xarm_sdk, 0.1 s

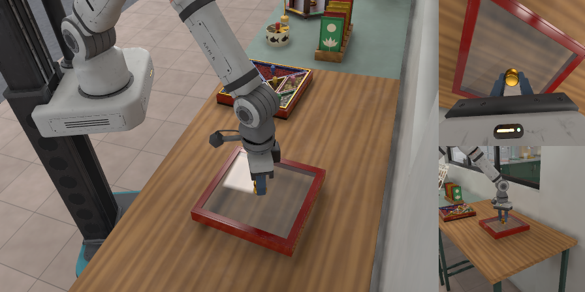R 480 -379 73, 1 0 -100, -6 100 0, 29. Camera 442 -987 741, -5 75 -66, 100 -1 -9
arm.set_servo_cartesian([480.1, -379.2, 72.9, -179.9, 0.3, -176.7])
arm.set_gripper_position(225)

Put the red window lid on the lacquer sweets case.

arm.set_servo_cartesian([485.3, -338.3, 114.7, -179.9, 0.3, -176.7])
arm.set_gripper_position(133)
